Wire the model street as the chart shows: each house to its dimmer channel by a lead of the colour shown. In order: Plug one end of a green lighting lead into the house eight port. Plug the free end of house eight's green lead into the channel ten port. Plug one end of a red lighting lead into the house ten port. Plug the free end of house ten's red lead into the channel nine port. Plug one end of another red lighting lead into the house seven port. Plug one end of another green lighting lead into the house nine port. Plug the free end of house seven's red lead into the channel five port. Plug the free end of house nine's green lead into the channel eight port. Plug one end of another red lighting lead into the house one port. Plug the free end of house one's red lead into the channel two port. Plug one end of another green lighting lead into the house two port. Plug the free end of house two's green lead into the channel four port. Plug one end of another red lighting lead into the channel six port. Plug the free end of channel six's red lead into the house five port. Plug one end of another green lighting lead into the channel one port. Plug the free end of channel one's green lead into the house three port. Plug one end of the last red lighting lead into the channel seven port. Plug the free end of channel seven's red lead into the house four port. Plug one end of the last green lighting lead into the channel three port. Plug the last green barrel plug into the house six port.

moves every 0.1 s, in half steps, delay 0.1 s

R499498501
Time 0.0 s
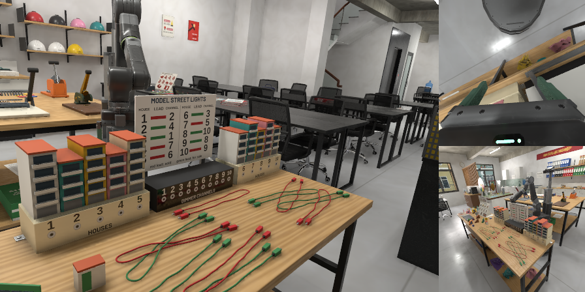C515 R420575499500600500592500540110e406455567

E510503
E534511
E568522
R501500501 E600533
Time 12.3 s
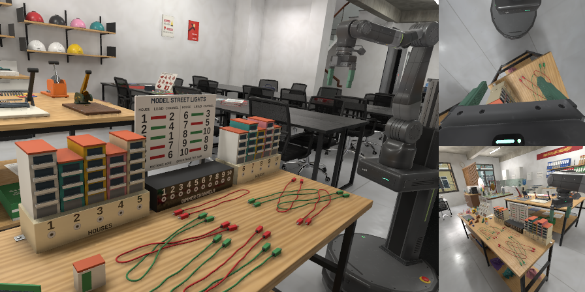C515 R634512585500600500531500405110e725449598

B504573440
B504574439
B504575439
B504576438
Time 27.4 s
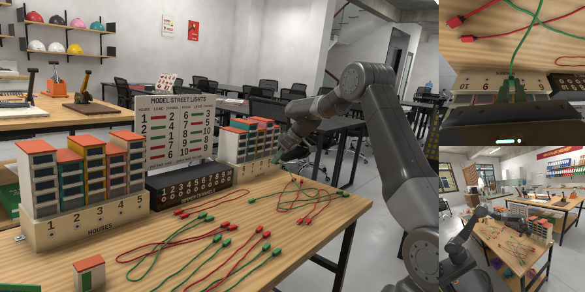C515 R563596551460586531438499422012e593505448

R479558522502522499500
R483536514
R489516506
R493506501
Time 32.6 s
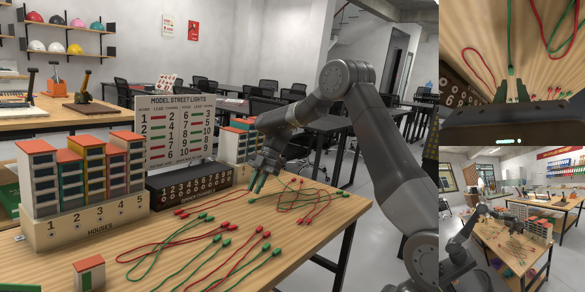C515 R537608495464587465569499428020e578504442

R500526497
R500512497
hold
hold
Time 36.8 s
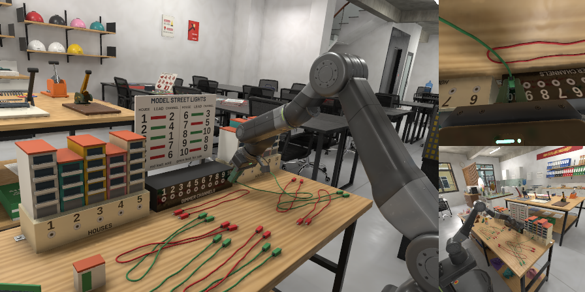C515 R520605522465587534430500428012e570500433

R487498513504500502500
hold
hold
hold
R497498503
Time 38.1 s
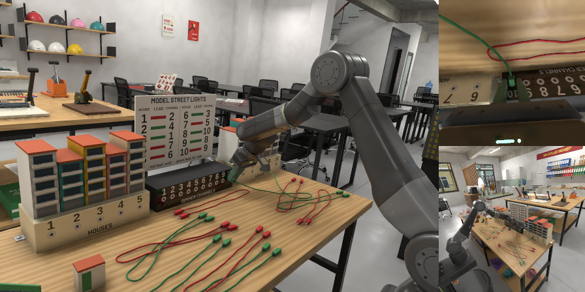C515 R522600521464586536429500429020e572496430

R574432510500544500500
R594454535500558500500
R608482554499564498500
R612502566499566498500
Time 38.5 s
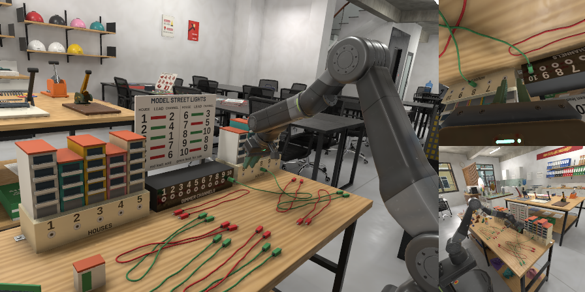C515 R537591526477586545410500456020e578491425

R614504568502566499500
R614504565502568499500
R615506564502568499500
R613512564500566500500
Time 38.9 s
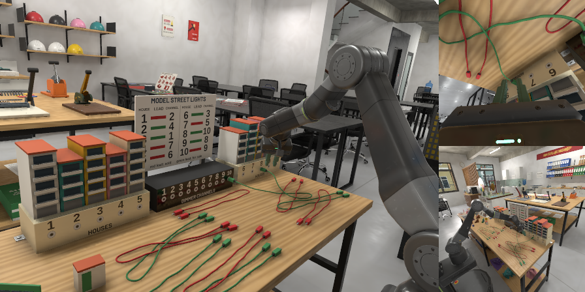C515 R565592542505587550400500509020e582496435

R609518559500564500500
R595520552502558499500
R579520541502548499500
R553516527500532500500
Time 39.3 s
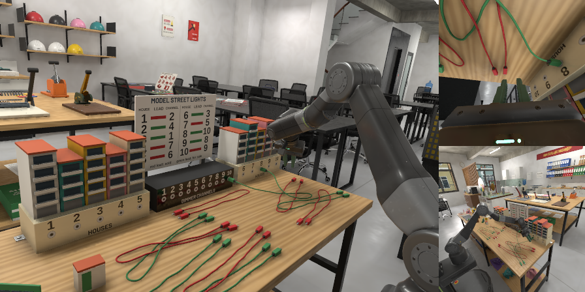C515 R585597553525587543413500549020e585506447

R533510515500518500500
R515502506502510499500
R507500502
R502498499
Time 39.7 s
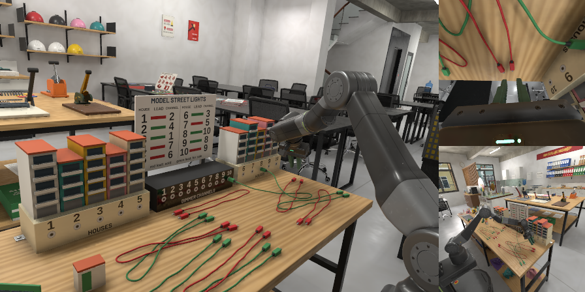C515 R590598556529587541418501557020e586509450

hold
hold
hold
R501520504
R503544510500502500500
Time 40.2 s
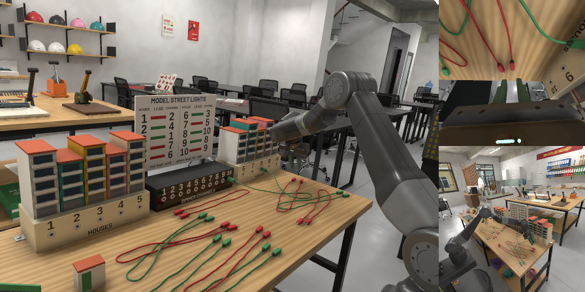C515 R590599556529587541418500557020e586509450

R505560509
R504556505501502502500
R502542499
R500526497
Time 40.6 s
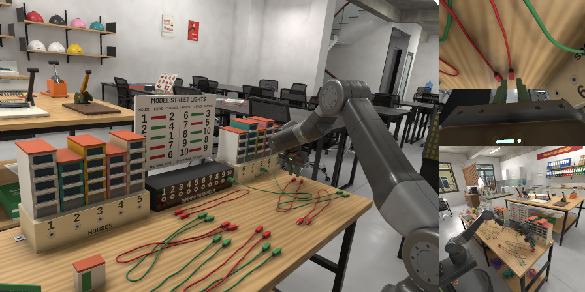C515 R591611558529587540419500558020e585516455

hold
R499502498
hold
R500498497500500500480
hold
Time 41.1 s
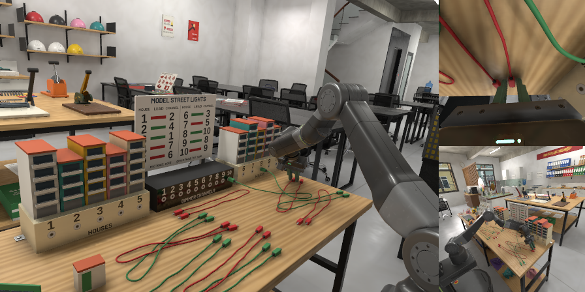C515 R591613558529587541419500558020e585517455

hold
hold
hold
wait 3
R499472498500498500500
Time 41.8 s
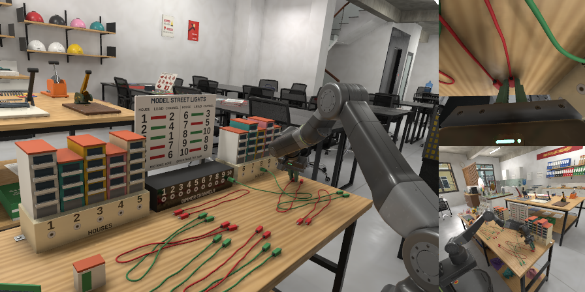C515 R591613558529587541419500558012e585516455

R499448498500492500500
R497434503500464500500
R493438508500436500500
R494438515500422500500
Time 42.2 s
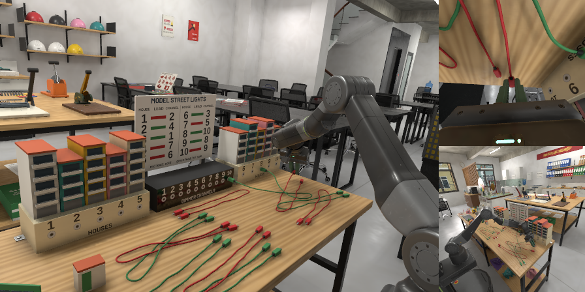C515 R590603559521587545410500543012e587511452

R495444522500420500500
R496462537500420500500
R496482547500420500500
R489508547500418500500
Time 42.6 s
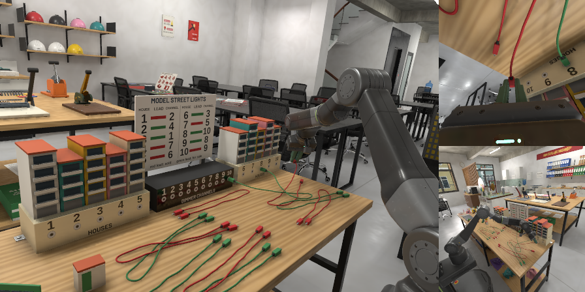C515 R589594565493587549401500486012e594506450

R480524542501418502500
R472536533503426500500
R470540524503440500500
R474534516500464500500
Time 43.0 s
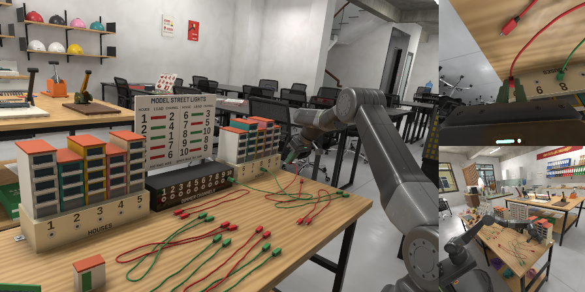C515 R584601574466586537426500433012e600523463

R480526513500486500500
R486514508
R495506504
R500498500
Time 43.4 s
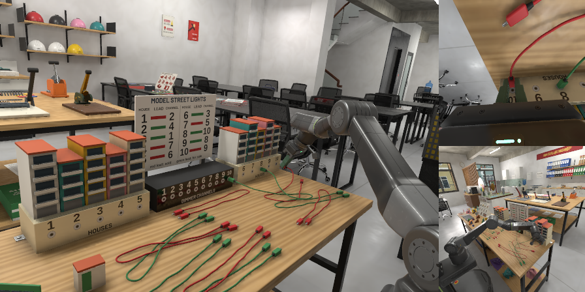C515 R581605577464587535430500428012e600529466

hold
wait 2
R495496504
R489496509501500502500
R486498511
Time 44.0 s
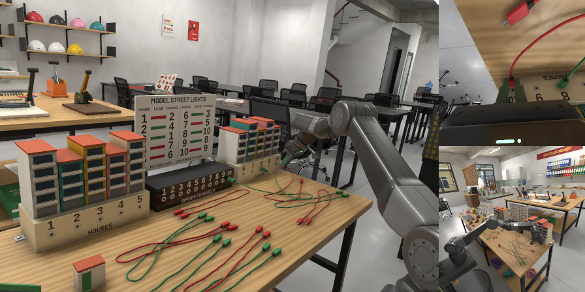C515 R580605577464586535430500428012e599529466

R488498510
R488498510
R488498510
R483498514
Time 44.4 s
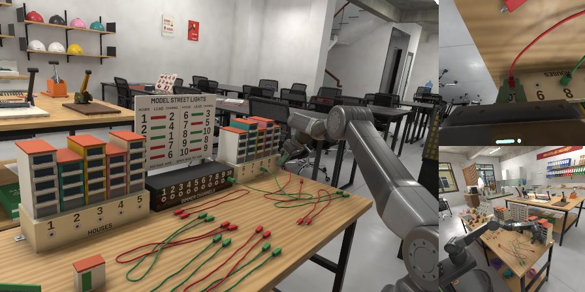C515 R578605580464587534431499428012e598534468

R479498519
R481498518
R486498514
hold
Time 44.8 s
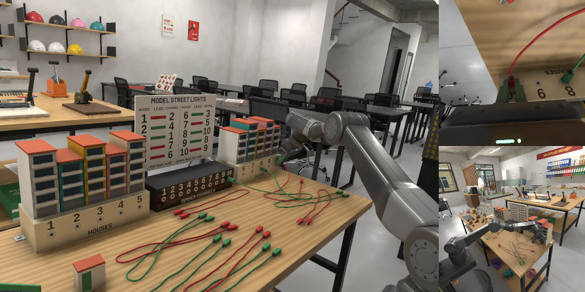C515 R577605581464587533431499428012e597538470

hold
R495498504
R503498497506500501510
R503498495504500502508
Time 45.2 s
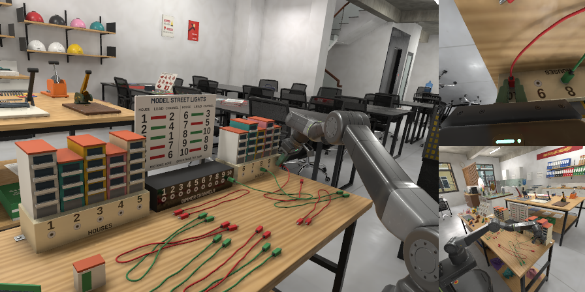C515 R577605581464587534431500428012e597536469

hold
hold
hold
hold
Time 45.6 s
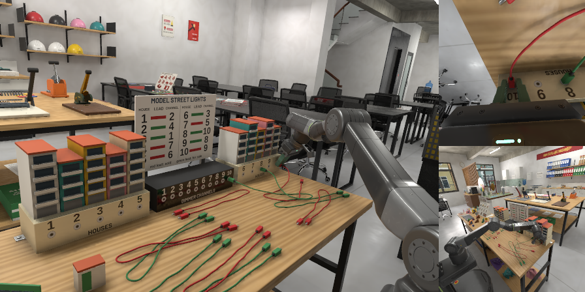C515 R577605581463586535431500428020e598534469

R502492496
R510472490
R519448479500506500500
R532442464500536500500
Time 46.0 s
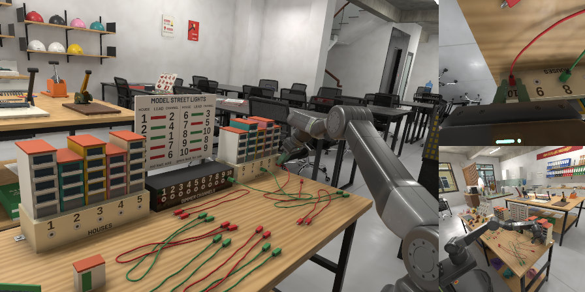C515 R579600579464586536429500429020e599529466

R543448448499566498500
R547470437499582498500
R549496430500586497500
R549514427502584499500
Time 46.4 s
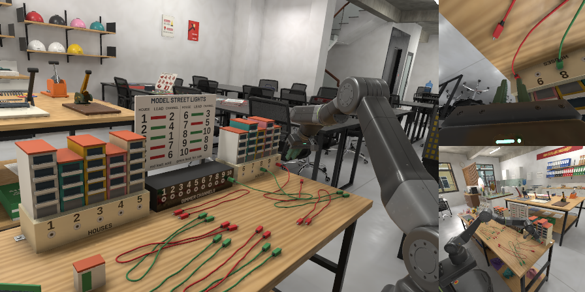C515 R589594567488587549403500476020e597508452

R544518427500580500500
R538518436500568500500
R528514455500548500500
R517508473500528500500
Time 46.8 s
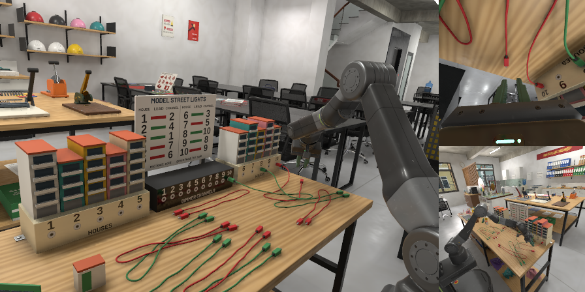C515 R597598554512586549403500524020e594501445

R509502485499514498500
hold
R502498496500502500500
R500500497
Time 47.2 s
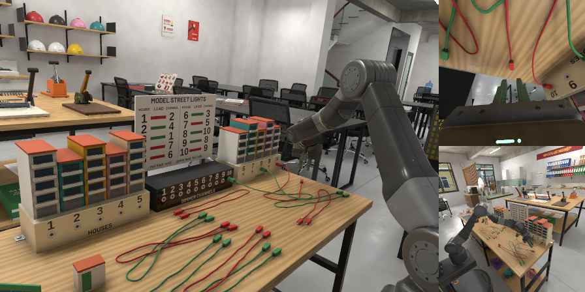C515 R598598552515587548405500530020e594501445

hold
hold
R501520504
R500544510
R500560510500502500500
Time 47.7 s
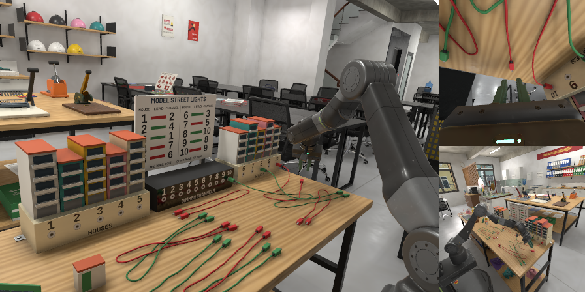C515 R598601553515587548405500530020e594504448

R502554506
R503542500
R500526497
R500512497
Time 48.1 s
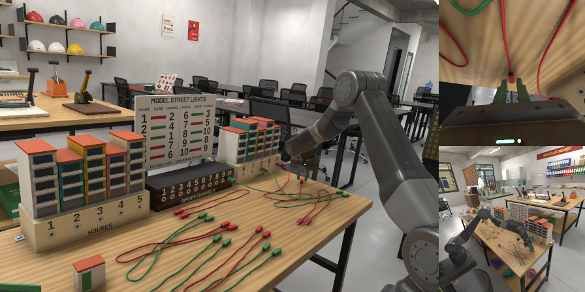C515 R598612555516587547405500531020e593508451

hold
hold
R499498498500500500480
hold
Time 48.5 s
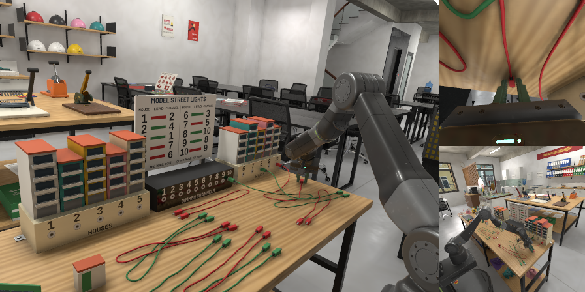C515 R598613555516587548405500531020e593509452

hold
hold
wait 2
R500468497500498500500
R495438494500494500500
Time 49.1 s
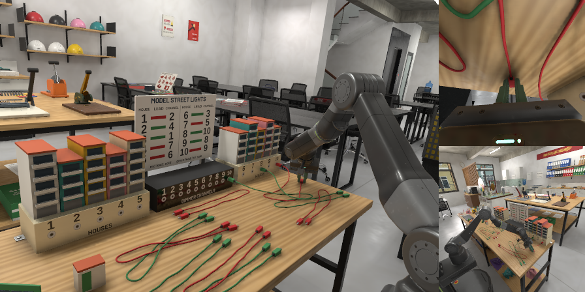C515 R598612555515587547405500531012e593508451

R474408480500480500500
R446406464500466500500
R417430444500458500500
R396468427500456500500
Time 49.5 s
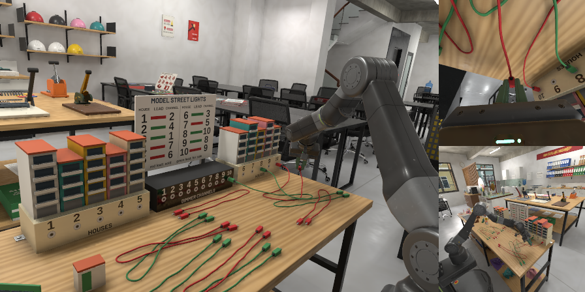C515 R590595550507586550401500514013e593499443

R385490421500456500500
R384496419500456500500
R384498419498456501500
R382498417498454501500
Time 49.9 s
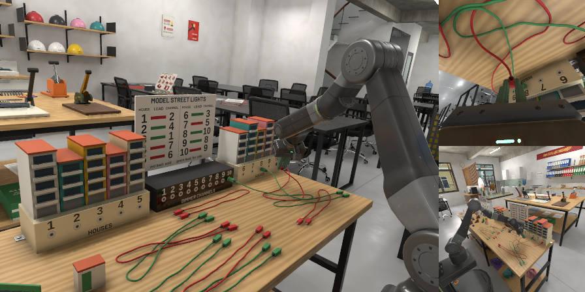C515 R563593531489586549403501477012e586490428

R384498416500454500500
R384500416501456502500
R382502420500456503500
R384510429498456501500
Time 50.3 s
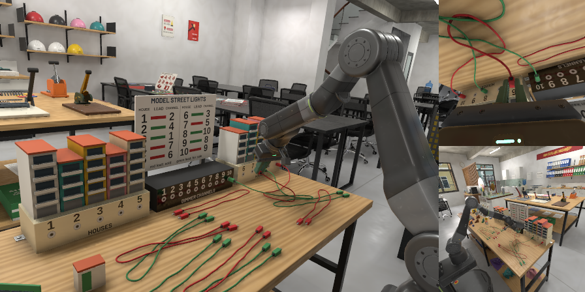C515 R538594514473586543415500447012e580487420

R398534459498460501500
R418556491500468500500
R448552511500480500500
R471532515
